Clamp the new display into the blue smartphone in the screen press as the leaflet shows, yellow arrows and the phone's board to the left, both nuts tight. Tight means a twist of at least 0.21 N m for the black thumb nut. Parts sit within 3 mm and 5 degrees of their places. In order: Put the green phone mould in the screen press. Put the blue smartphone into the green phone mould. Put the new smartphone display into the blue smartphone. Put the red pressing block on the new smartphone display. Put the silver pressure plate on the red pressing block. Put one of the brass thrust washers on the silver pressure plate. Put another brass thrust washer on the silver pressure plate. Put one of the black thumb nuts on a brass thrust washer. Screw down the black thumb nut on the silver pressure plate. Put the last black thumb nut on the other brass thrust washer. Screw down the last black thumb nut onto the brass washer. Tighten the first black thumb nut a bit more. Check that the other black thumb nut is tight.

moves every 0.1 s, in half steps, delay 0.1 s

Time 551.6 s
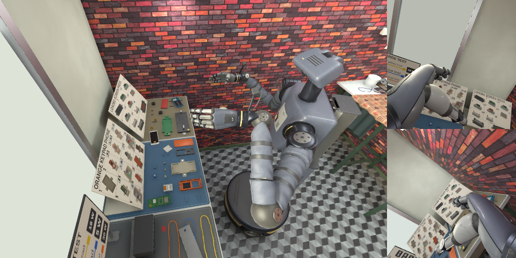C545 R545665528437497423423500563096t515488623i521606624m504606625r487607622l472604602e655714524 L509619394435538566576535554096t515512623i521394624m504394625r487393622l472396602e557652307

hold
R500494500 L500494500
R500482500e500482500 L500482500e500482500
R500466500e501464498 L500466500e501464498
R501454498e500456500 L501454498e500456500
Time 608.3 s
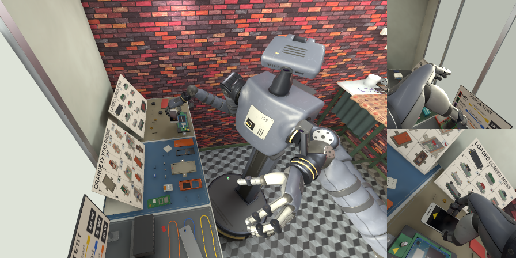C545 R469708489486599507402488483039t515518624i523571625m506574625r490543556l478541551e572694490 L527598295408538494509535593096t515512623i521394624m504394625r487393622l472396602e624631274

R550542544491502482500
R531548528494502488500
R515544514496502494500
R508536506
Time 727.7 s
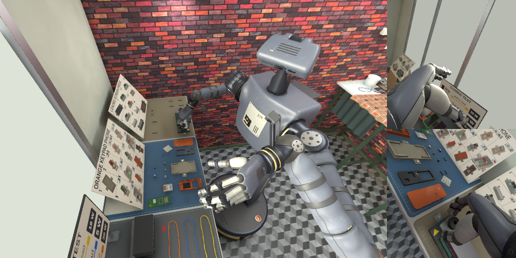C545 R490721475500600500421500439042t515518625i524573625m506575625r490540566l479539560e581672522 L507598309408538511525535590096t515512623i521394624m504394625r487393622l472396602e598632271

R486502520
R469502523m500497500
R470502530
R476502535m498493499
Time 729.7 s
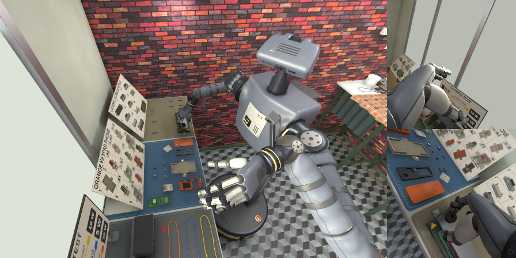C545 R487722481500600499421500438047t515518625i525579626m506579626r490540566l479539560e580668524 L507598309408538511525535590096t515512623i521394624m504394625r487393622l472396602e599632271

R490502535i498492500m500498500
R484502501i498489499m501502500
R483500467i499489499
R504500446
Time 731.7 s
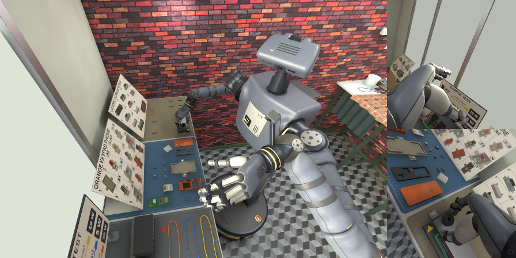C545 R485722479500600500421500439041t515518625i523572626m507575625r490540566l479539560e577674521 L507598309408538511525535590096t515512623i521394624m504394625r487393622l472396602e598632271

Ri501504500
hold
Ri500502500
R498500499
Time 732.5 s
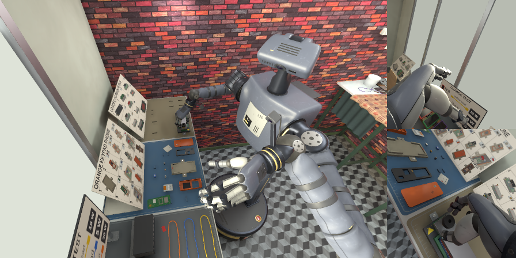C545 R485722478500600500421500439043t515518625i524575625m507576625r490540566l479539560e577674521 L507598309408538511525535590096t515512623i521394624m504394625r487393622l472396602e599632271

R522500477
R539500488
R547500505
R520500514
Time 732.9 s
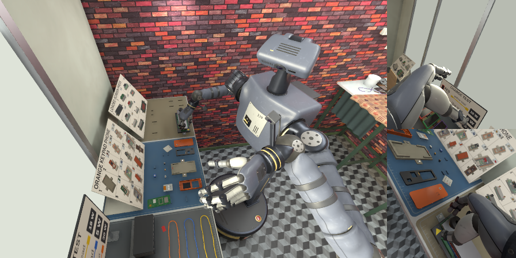C545 R492722476500600500421500439043t515518625i524575625m507577625r490540566l479539560e584672520 L507598309408538511525535590096t515512623i521394624m504394625r487393622l472396602e599632271

R487500518
R472502522m499498500
R470502530m498496500
R477502533
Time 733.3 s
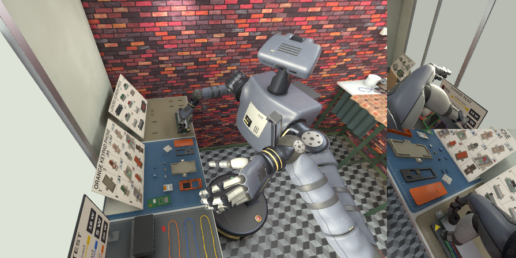C545 R489722479500600500422500438045t515518625i524575625m508581626r490540566l479539560e582672521 L507598308408538511525535590096t515512623i521394624m504394625r487393622l472396602e599632271

R483500534m498493499
R489500537m499495499
R489502532i498492500m500499500
R484502501i498490499m501501500
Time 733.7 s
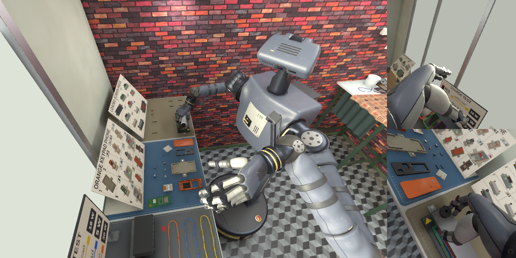C545 R485722485500600500421499438046t515518625i525583626m505574625r490540566l479539560e579671523 L507598309408538511525535590096t515512623i521394624m504394625r487393622l472396602e599632271

R483500467i499490499m501502500
R505500444
R532498442i500501500
R551498469i500503501
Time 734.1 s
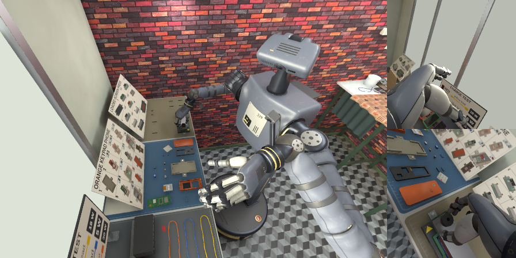C545 R485722478500600500421500439041t515518625i523572625m506576625r490540566l479539560e576673522 L507598309408538511525535590096t515512623i521394624m504394625r487393622l472396602e599632271

R551500500
R520500514i501502500
R485502517
R471502524
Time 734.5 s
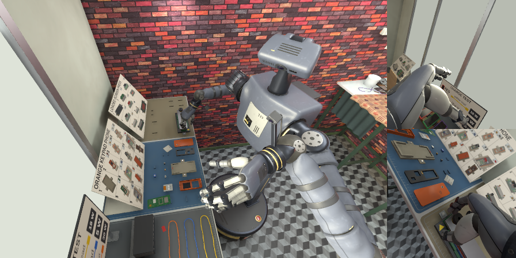C545 R492722477500600499421499438044t515518625i524576625m508579626r490540566l479539560e583671521 L508598309408538511525535590096t515512623i521394624m504394625r487393622l472396602e599632271

R470502530m498496500
R478502532m498494499
R484500532m498493499
R489500537i499497500m499495499
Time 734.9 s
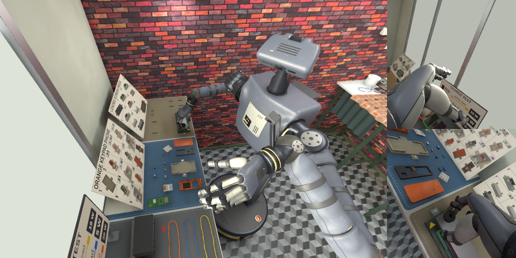C545 R486722482500600499421499438046t515518625i525581626m506575625r490540566l479539560e579670523 L507598309408538511525535590096t515512623i521394624m504394625r487393622l472396602e599632271

R491500533i498493500m500499500
R485502504i498490499m501502500
R483502467i498490499
R503500444i499494499
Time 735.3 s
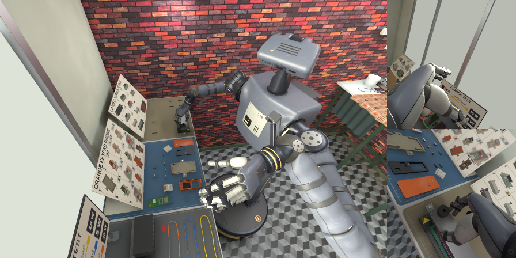C545 R484722484500600500421500439042t515518625i524575625m506575625r490540566l479539560e578670524 L507598309408538511525535590096t515512623i521394624m504394625r487393622l472396602e599632271

R531498444i500501500
R551498469i501503501
R552500498
R520500514
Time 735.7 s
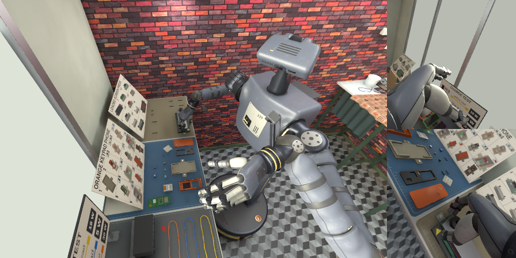C545 R491722475500600500421500439043t515518625i524575625m506576625r490540566l479539560e581672521 L507598309408538511525535590096t515512623i521394624m504394625r487393622l472396602e598632271

R485500517i500501500
R471502524
R470502530m498497500
R477502533m498494500
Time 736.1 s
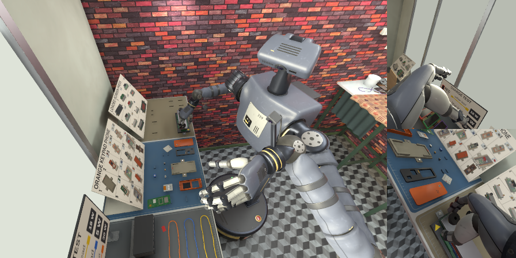C545 R488722479500600500421500438046t515518625i524576626m507580626r490540566l479539560e580670523 L507598308408538511525535590096t515512623i521394624m504394625r487393622l472396602e599632271

R483500534m498493499
R489500537i499496500m499495499
R489502532i498493499m500499499
R484502501i498490499m501501500
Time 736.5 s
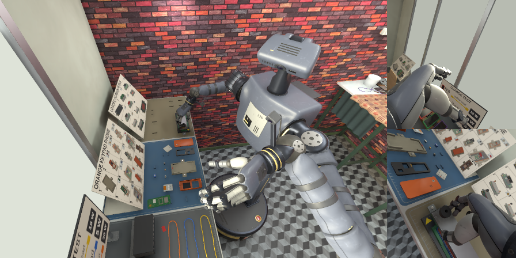C545 R485722485500600500421499438045t515518625i524582626m505574625r490540566l479539560e579669524 L507598309408538511525535590096t515512623i521394624m504394625r487393622l472396602e599632271

R483500467i499491499m501502501
R505500444
R532498442i501501500m500501500
R551498469
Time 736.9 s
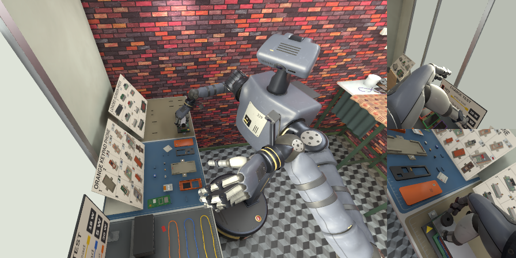C545 R486722476500600500421500439042t515518625i523573625m506576626r490540566l479539560e578671523 L507598309408538511525535590096t515512623i521394624m504394625r487393622l472396602e598632271

R551500500i500503501
R520500514i500502500
R485500517
R472502522
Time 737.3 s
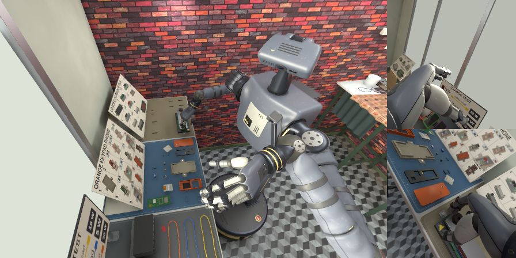C545 R492722477500600500421500438044t515518625i524576625m507578626r490540566l479539560e584670522 L508598309408538511525535590096t515512623i521394624m504394625r487393622l472396602e599632271

R470502530m499496499
R477502533m498494499
R483500534m498493499
R489500537i499496500m499494499
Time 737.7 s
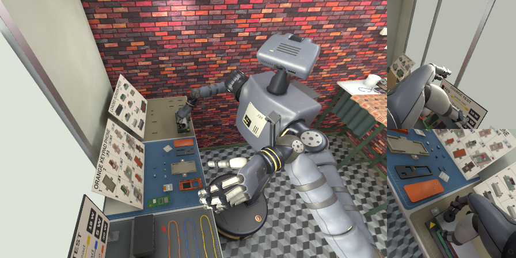C545 R486722483500600499421499438046t515518625i525582625m506575625r490540566l479539560e579668524 L507598309408538511525535590096t515512623i521394624m504394625r487393622l472396602e599632271

R491502533i498493500m500499500
R484502501i498490500m501502501
R479500470i499491500
R483500472
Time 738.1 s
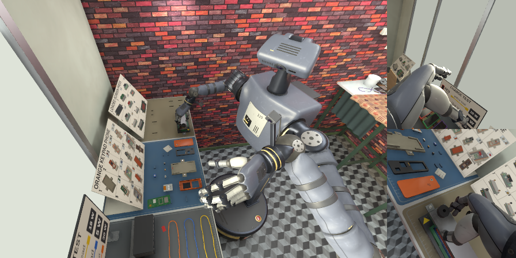C545 R483722484500600500421500439042t515518625i523575626m506575625r490540566l479539560e577668525 L507598309408538511525535590096t515512623i521394624m504394625r487393622l472396602e599632271

Ri501501500m500501500
Ri501503500
hold
hold
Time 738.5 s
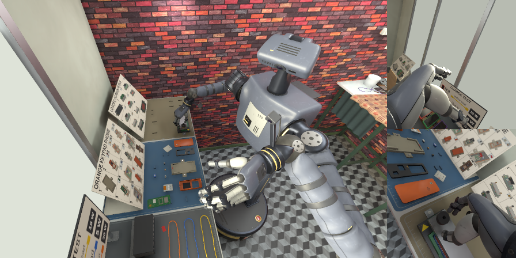C545 R482722482500600500421500439043t515518625i524575626m506576626r490540566l479539560e574670525 L507598309408538511525535590096t515512623i521394624m504394625r487393622l472396602e599632271

hold
R520500472
R541500451
R552498470
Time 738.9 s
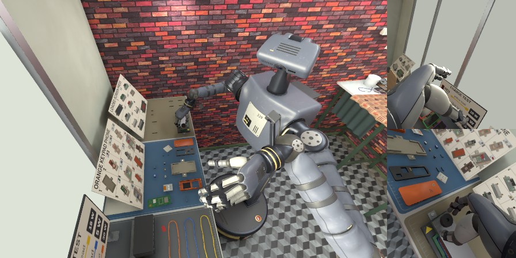C545 R486723476500600500421500439043t515518625i524576626m506576626r490540566l479539560e577671523 L507598309408538511525535590096t515512623i521394624m504394625r487393622l472396602e599632271

R552498498
R520500514
R485502517
R472502522m499497499
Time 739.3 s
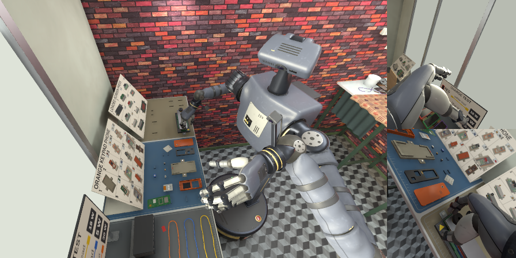C545 R492722477500600499421499438045t515518625i524576626m508579626r490540566l479539560e582669523 L508598309408538511525535590096t515512623i521394624m504394625r487393622l472396602e599632271

R470502530
R477502533m498494499
R483500534m499493499
R489500537m500495499e497500501
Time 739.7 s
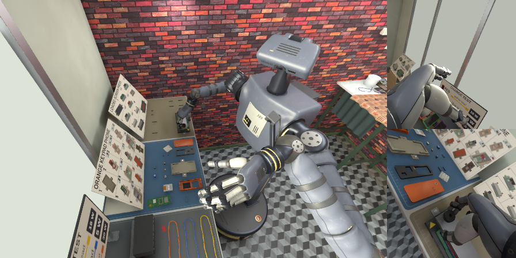C545 R487722482500600500421500438046t515518625i525580626m506576625r490540566l479539560e579668525 L507598309408538511525535590096t515512623i521394624m504394625r487393622l472396602e599632271

R491502533i498493499m500499500e501516489
R484502501i498490499m500502500e489534481
R480502468i498490499e476532486
R493500459i499494499e485518490
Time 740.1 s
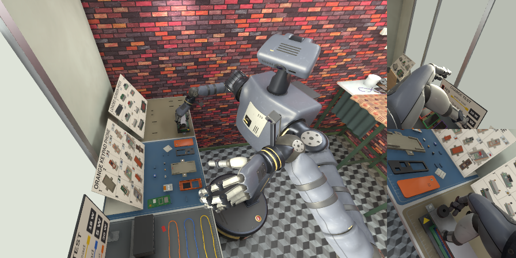C545 R483723483500600500421500439042t515518625i523574625m506575625r490540566l479539560e576673522 L507598309408538511525535590096t515512623i521394624m504394625r487393622l472396602e598632271

R510498465500492500500i500501500
R514500480500456500500
R507500495500418500500i501503501e435454547
R499500502500402500500e411458541
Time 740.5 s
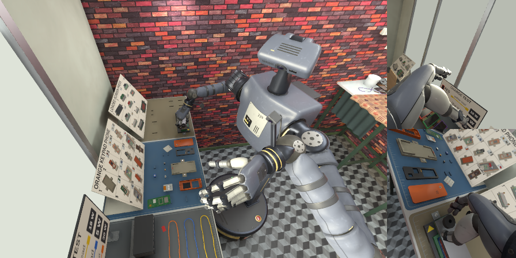C545 R485722478500600500445500417043t515518625i523575625m506576625r490540566l479539560e570668527 L508598309408538511525535590096t515512623i521394624m504394625r487393622l472396602e599632271

R495500502500398500500
R496500500500396500500
R498498499498396499500
R500496500498396499500
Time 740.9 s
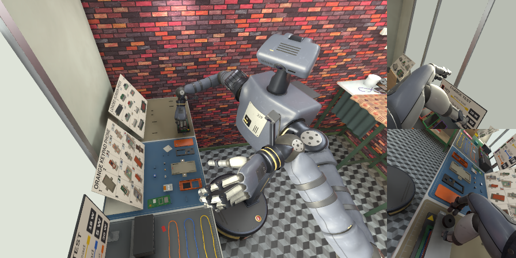C545 R485723478499600500510501401043t515518625i524576626m506576625r490540566l479539560e553662531 L507598309408538511525535590096t515512623i521394624m504394625r487393622l472396602e599632271

R500498500500398500500
R499500502501398498500e408486480
R499500502501400498500
R499498502500402500500e438514468
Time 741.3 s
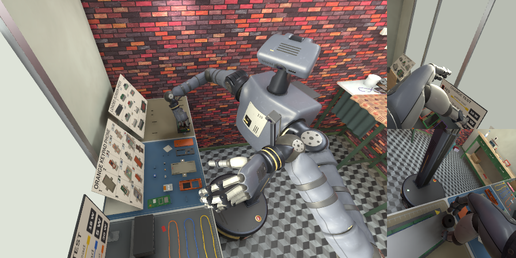C545 R485723478500600500578500437043t515518625i524576626m506576625r490540566l479539560e530656529 L507598309408538510525535590096t515512623i521394624m504394625r487393622l472396602e599632271

R501498498500402500500e441498471
R501500498500400500500e441482476
R500500500500398500500e446478478
R500500500500398500500e456478481
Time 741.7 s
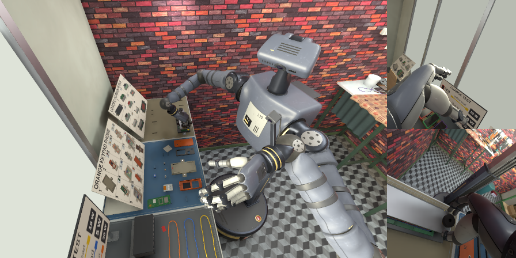C545 R485723478500600500600500509043t515518625i524576626m506576625r490540566l479539560e517656523 L507598309408538511525535590096t515512623i521394624m504394625r487393622l472396602e599631271

R500500500502404501500e463476484
R501500498502438501500
R503500499501478498500
hold
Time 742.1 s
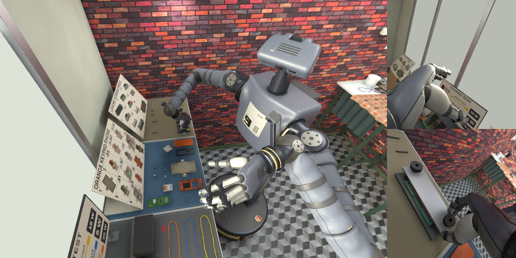C545 R485722478499600500579500562043t515518625i524576626m506576625r490540566l479539560e509651520 L507598309408538511525535590096t515512623i521394624m504394625r487393622l472396602e599632271

hold
R500504500t500504500i500496500m500497500
R500504500t500506500i500494500m500496500
Ri500494500m500496500
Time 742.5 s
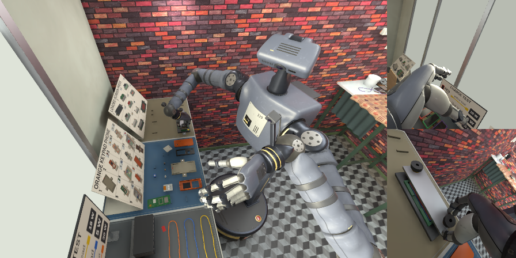C545 R485723478500600500579500562039t515520625i524573626m506574625r490540566l479539560e509652520 L507598309408538511525535590096t515512623i521394624m504394625r487393622l472396602e599632271

R500502500t500505500i500494500m500496500
Rt500505500i500494500m500496501
R500500500t500505500i500494500m500496501
Rt500501500i500499500m500495500
